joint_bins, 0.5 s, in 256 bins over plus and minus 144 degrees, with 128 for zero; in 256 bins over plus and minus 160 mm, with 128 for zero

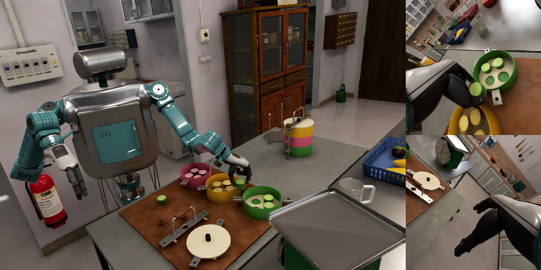R joints 66 19 -29 100 40 -104 20, 561 -141 301, 0 0 -100, 94 35 0, 96, tips 15 -12 123, 21 106 124, 4 106 125. L joints 43 18 -5 82 -19 -109 70, 539 427 115, -1 -1 -100, -12 -99 1, 22, tips 16 -20 124, 15 -72 125, 7 -44 63. Torso joints 326. Base. Camera 1363 28 714, -88 28 -38, 35 93 -11

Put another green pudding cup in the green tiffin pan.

128 128 128 128 128 128 128 255 128 128 128 128 128 128 128 128 128 137 128 130 108 125 135 135 21 128 128 128 128 128 128 128 127 128 128 128 128 128
